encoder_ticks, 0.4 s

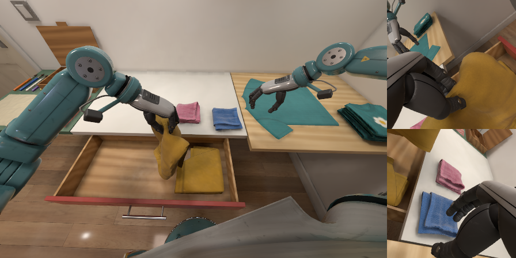R joints 0 104 -2 107 -54 44 135, 452 -393 270, 0 0 -100, 67 74 0, 50, tips 15 14 124, 21 79 126, 4 79 125. L joints 77 19 -56 103 89 -85 -25, 426 -11 304, 0 -1 -100, 20 98 -1, 2, tips 19 -39 124, 22 -57 125, 5 -55 125. Torso joints 241. Base. Head -17 52. Camera 167 -22 620, 59 -18 -79, -29 -96 0
2051,3229,2027,3271,1432,2552,3584,50,15,14,124,21,79,126,4,79,125,2930,2268,1414,3222,3063,1076,1761,2,19,-39,124,22,-57,125,5,-55,125,241,0,0,2048,1854,2640

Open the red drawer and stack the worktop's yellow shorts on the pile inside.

2052,3228,2026,3271,1432,2552,3584,50,15,14,124,21,79,126,4,80,125,2883,2248,1374,3228,3039,1094,1699,0,20,-75,104,19,-31,112,5,-43,119,241,0,0,2048,1854,2639
